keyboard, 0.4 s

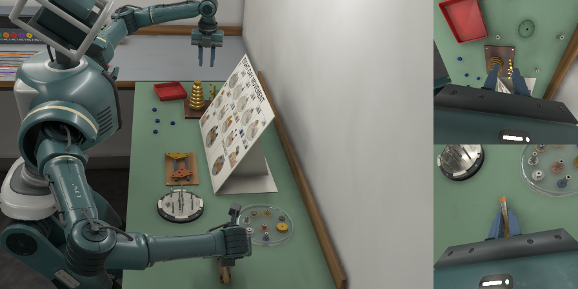R 60 917 914, -7 76 64, 99 1 10, 13. L 2 762 1706, 1 100 -1, 100 -1 -7, 30. Base. Camera 935, 3 55 84, 100 -5 0

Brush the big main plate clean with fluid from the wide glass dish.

R> r2 x13
